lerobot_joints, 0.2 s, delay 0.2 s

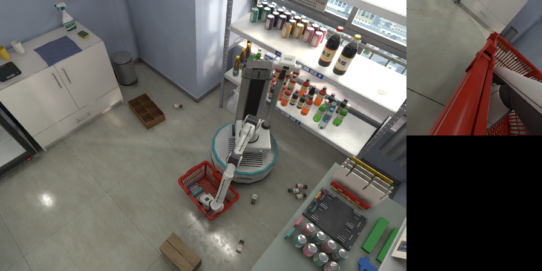R joints 22 93 50 -59 72 120, 561 -348 65, -1 0 -100, -71 -70 1, 60, tips 21 26 176, 34 107 178, 9 107 177, -14 57 94, -30 56 85. Torso joints 96. Base. Camera 1425 -302 2333, -59 -4 -81, -8 100 1
{"j1.pos": 22.3, "j2.pos": 93.1, "j3.pos": 49.6, "j4.pos": -59.3, "j5.pos": 71.9, "j6.pos": 120.1, "grip.pos": 44, "thumb_x.pos": 21.2, "thumb_y.pos": 25.7, "thumb_z.pos": 176.5, "index_x.pos": 33.8, "index_y.pos": 107.3, "index_z.pos": 177.6, "middle_x.pos": 9.2, "middle_y.pos": 107.0, "middle_z.pos": 177.2, "ring_x.pos": -14.2, "ring_y.pos": 57.3, "ring_z.pos": 93.9, "little_x.pos": -29.9, "little_y.pos": 55.8, "little_z.pos": 84.8, "t1.pos": 96.1, "forward.pos": 0.0, "left.pos": 0.0, "turn_left.pos": 0.0}

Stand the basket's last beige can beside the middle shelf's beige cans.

{"j1.pos": 21.6, "j2.pos": 95.5, "j3.pos": 46.2, "j4.pos": -58.8, "j5.pos": 72.9, "j6.pos": 119.4, "grip.pos": 31, "thumb_x.pos": 23.2, "thumb_y.pos": 51.8, "thumb_z.pos": 171.4, "index_x.pos": 32.9, "index_y.pos": 95.7, "index_z.pos": 175.6, "middle_x.pos": 8.2, "middle_y.pos": 96.1, "middle_z.pos": 174.3, "ring_x.pos": -14.2, "ring_y.pos": 57.3, "ring_z.pos": 89.9, "little_x.pos": -29.9, "little_y.pos": 55.8, "little_z.pos": 80.8, "t1.pos": 96.0, "forward.pos": 0.1, "left.pos": 0.1, "turn_left.pos": 0.0}
